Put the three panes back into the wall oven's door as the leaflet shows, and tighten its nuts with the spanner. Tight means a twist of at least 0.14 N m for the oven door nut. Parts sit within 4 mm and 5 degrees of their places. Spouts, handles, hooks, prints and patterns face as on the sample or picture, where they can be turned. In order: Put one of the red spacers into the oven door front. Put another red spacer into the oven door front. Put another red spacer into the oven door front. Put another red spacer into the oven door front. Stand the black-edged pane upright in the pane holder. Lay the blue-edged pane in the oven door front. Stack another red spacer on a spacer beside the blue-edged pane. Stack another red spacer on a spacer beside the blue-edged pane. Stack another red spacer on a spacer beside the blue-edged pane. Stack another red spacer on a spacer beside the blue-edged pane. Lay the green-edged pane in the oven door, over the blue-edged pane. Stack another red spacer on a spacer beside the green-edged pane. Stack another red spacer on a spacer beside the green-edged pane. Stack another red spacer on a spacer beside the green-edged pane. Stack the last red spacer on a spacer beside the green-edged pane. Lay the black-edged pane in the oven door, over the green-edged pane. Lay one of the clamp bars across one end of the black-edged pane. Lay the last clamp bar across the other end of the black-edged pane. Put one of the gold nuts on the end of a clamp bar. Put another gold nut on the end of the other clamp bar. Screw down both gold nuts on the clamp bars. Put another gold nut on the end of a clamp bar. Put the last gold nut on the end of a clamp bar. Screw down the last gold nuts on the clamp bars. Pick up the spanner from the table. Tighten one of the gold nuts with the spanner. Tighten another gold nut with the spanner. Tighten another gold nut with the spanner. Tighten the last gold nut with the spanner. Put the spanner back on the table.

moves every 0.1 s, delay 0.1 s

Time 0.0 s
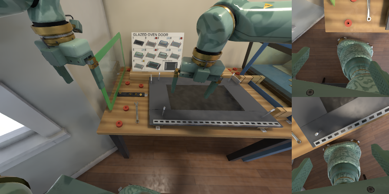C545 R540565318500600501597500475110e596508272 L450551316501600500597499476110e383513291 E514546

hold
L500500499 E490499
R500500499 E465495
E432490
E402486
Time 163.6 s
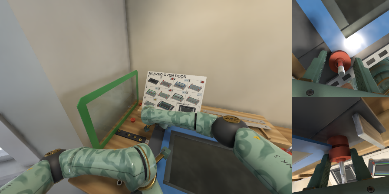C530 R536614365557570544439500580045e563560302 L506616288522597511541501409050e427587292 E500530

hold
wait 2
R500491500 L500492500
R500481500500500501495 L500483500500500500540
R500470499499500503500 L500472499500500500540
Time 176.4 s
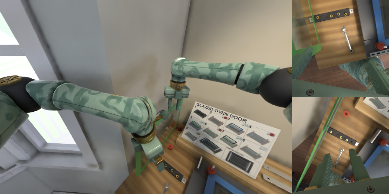C530 R537581358499600498600501497032e580523301 L506591305523597511541501409100e422530306 E500530

R496500511500518500500
R496499512500518500500
R497499512500518500500e485506505
R496500511500518500500e486511506
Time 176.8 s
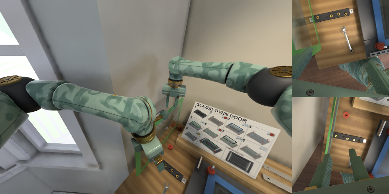C530 R535581363499600498595501469032e573524302 L506591305523597511541501409100e422530306 E500530

R496500511500517500500e487512504
R497501511501517500500e487513506
R497510510501515499500
R497519508500513500500
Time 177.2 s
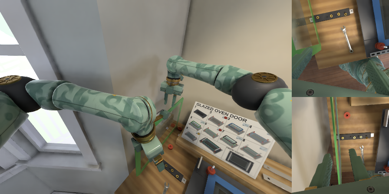C530 R534580368498600498583501445032e567529305 L506591305523597511541501409100e422529306 E500530

R499520505500508500500
R500517501
R500509500
hold
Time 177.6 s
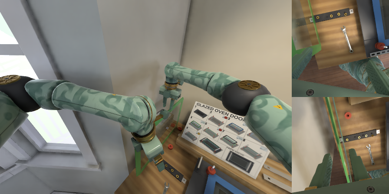C530 R533589371498600498575500434032e564534306 L506591304523597511541501409100e422529305 E500530

hold
hold
R500507500
R500516501
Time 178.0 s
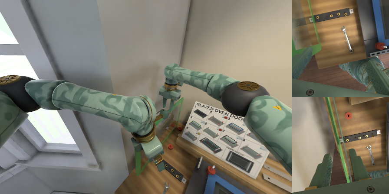C530 R533590371498600498576500434032e564534306 L506591304523597511541501409100e422529306 E500530

R500524501501501500500
R500528500
R500529500500500500500
R500528500
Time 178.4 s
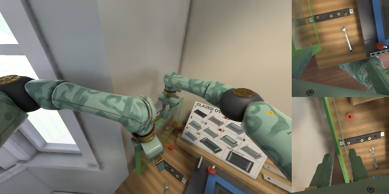C530 R533601371498600499575501434032e565539307 L506591304523597511541501409100e422529305 E500530

R500524499
R500517499
R500508500
hold
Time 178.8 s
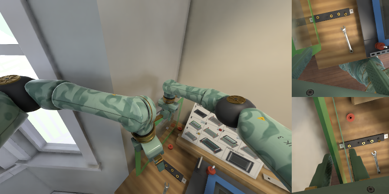C530 R533610371498600498575500434032e564545307 L506591304523597511541501409100e422529305 E500530

hold
R500499499500500500468
hold
hold
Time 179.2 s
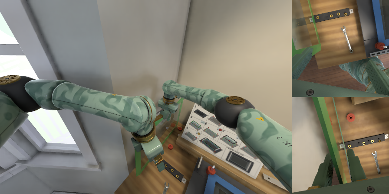C530 R533611371498600498575501434011e563546307 L506591304523597511541501409100e422529306 E500530

hold
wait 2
L492498499
L482497499
L471495498
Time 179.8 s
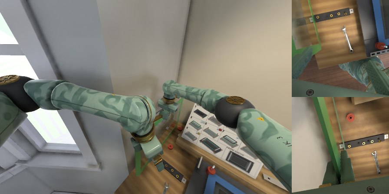C530 R533611371498600498575501434004e563546307 L505590304523597511541501409100e421529305 E500530

L461493498
L454492498
L451491498
L450491498
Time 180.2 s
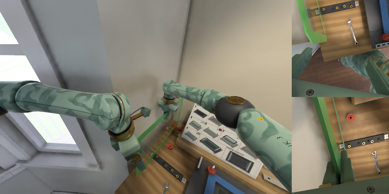C530 R533611371498600498575501434004e564546307 L489588304523597511541501409100e404529299 E500530

L449491497
L449491497
L449491498
L454492498
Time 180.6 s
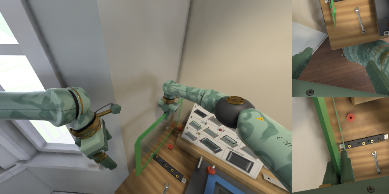C530 R533611371498600498575501434004e564546307 L466584303523597511541501409100e382531283 E500530

L459492498
L469494499
L480496499
L490498500
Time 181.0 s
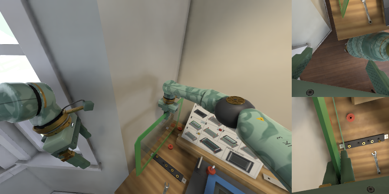C530 R533611372498600498575501434004e564546307 L448581303523597511541500409100e370535267 E500530

L497499500
hold
hold
R500492500
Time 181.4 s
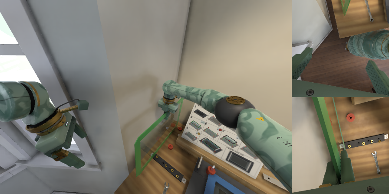C530 R533611371498600498575501434004e564546307 L445580303523597511541501409100e368535265 E500530

R500483500
R500472500
R499464499
R499457499
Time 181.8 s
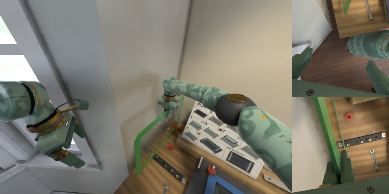C530 R533605371498600497575499434004e563544306 L445580303523597511541500409100e368535264 E500530

R499458499
R497463497e503480497
R494466494e507480496
R488464485e510477495
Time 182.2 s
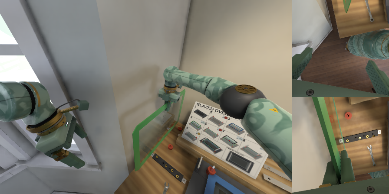C530 R532591370498600498575500434004e564537306 L445581303523597511541500409100e368535265 E500530

R480464475e510473493
R474462470e508472493
R474462469e506473492
R476463471e503474492
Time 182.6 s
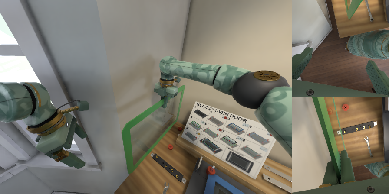C530 R524578360499600498574499433004e567527304 L445581303523597511541500409100e368535265 E500530

R479468475e502477491
R485476483502499500500e498482493
R492483490503499499500e498488496
R497489496e500492496
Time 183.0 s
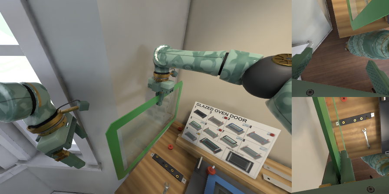C530 R516569352499600500575500434004e567518301 L445581303523597511541500409100e368535265 E500530

Re499498499
Re499499499
R499494498
hold
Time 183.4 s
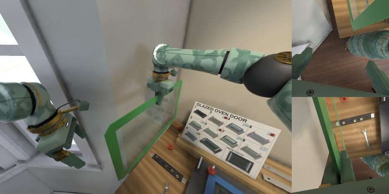C530 R515568351499600500575501434004e567517300 L445581303523597511541500409100e368535265 E500530

hold
hold
R500493497
hold
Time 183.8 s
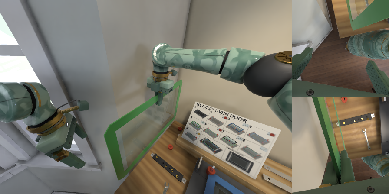C530 R515568351500600501575501434004e567516300 L445581303523597511541500409100e368535265 E500530

hold
R500493497
hold
hold
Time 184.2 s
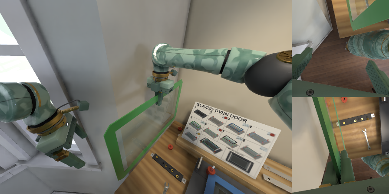C530 R515568351500600501575501434004e568516300 L445581303523597511541500409100e368535265 E500530

B497499498
B490497490
B479495479
B467493469
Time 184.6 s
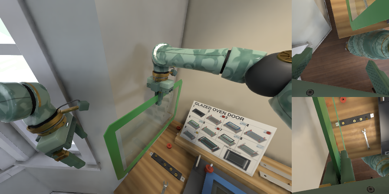C530 R515568351499600501575501434004e568516301 L446581302523597510541500409100e368535264 E500530

B458490461
B450489453
B443488446
B440487443
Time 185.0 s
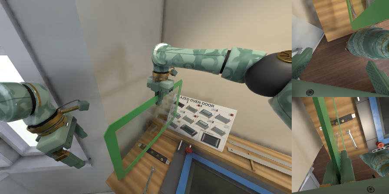C530 R515568351500600501575501434004e565516304 L445581303523597510541500409100e367535265 E500530

B437487441
B437487441
B440488443
B444488447
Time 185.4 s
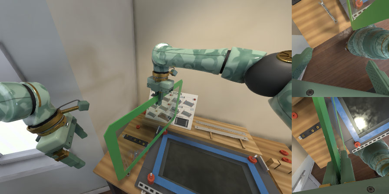C530 R515568351500600501575501434004e565516305 L445581303523597511541500409100e366535265 E500530

B451489453
B458490460
B468493470
B479495480
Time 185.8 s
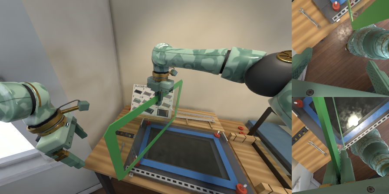C530 R515568351500600501575501434004e566516304 L445581303522597511541501409100e367535266 E500530

B490497490
hold
hold
hold
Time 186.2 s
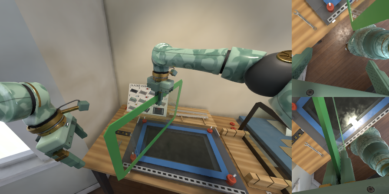C530 R515568351500600501575501434004e568516300 L445581303523597511541501409100e368535265 E500530

hold
R502493498500497500500 L505504500500498500500
R504493501500494500500 L509512507500494500500
R508494504501490500500 L515520514500491500500
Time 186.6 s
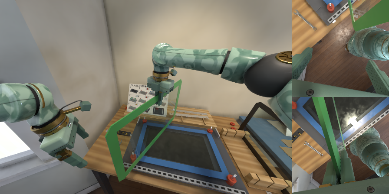C530 R516568351499600500578501437004e568517301 L447583304522597511543500410100e369535266 E500530

R511494505501488500500 L521526517501488499500
R513494504500485499500 L525531520501485499500
R513494503499485499500 L526533521501484499500
R513494505500484500500 L526535522501484499500
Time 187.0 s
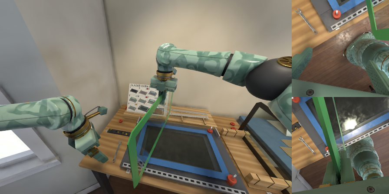C530 R521568354500600500590500457004e570519301 L456596313520597515560500420100e376538277 E500530

R513494506502485500500 L526535523501484499500
R514494505500485500500 L527535523502484499500
R513494504499484500500 L527533522502484499500
R512494504500484500500 L524531520501485499500
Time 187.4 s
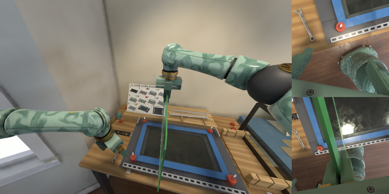C530 R527568357499600500598501483004e573522301 L468612323516596521578501437100e389545291 E500530

R512493506502484499500 L520528518501487500500
R513493504499485499500 L515520513501491500500
R513495503498484499500 L510512508501494499500
R511494505501484500500 L505505503501496499500
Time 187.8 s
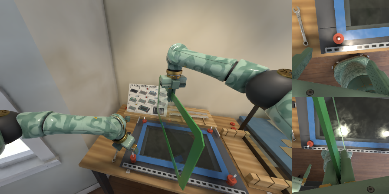C530 R533569360500600498599501511004e574526302 L476623331512596524587501451100e401552299 E500530

R511493506503484501500
R514493503498485500500 L500499498501500500500
R514495502497485498500
R511494506502484499500
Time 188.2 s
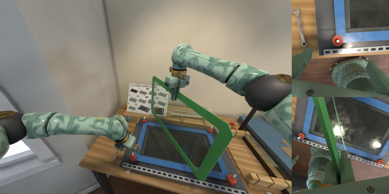C530 R539569363499600497593502537004e576529303 L477624332512596525588501453100e402553300 E500530

R511493507504484501500
R514494503498484500500
R514495502496484498500
R511493506501484499500
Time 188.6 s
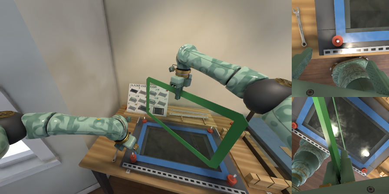C530 R545569366499600497578502562004e576531303 L477624331512596525588501453100e402553300 E500530

R510492508504485501500
R514493503499485500500
R515495501497485498500
R511493506501484499500
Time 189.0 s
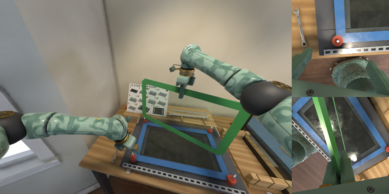C530 R550570369499600498558502581004e575533304 L477624331512596525588501453100e402553300 E500530

R510492508503484501500
R513494503499485500500
R514495502500487497500
R509492504505490497500
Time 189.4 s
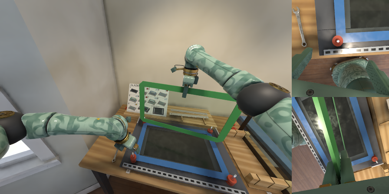C530 R556570372499600500534500594004e574534304 L477624331512596525588501453100e402553300 E500530

R507491504508492498500
R506492502509496497500
R505493501512498496500
R502493498515500496500
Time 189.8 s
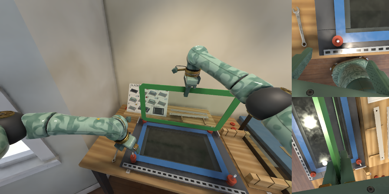C530 R559570375503599516522484596004e581537303 L477624331512596525588501453100e402553300 E500530

R500494494516500497500
R498499488516501497500
R497503481518501496500
R495508473518500496500
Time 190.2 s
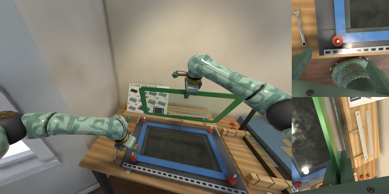C530 R559572373509591540521459589004e595543297 L477624331512596525588501453100e402553299 E500530

R493512467518499496500
R492514466517499496500
R493516467518499496500
R494518470519499495500
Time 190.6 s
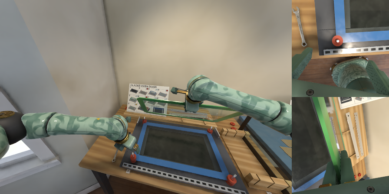C530 R556581360515577562518436575004e607551290 L477624331512596525588501453100e402553300 E500530

R494521472520499495500
R495524474520500494500
R495525476520499494500
R495526478520499495500
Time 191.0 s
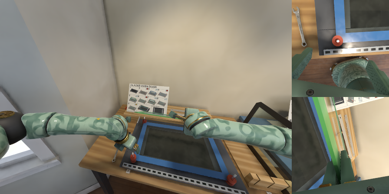C530 R553594349519558580514418556004e612561284 L477624331512596525588501453100e402553300 E500530

R496527479521500495500
R498526483520501494500
R498526488518501494500
R496527491518499495500e490524495
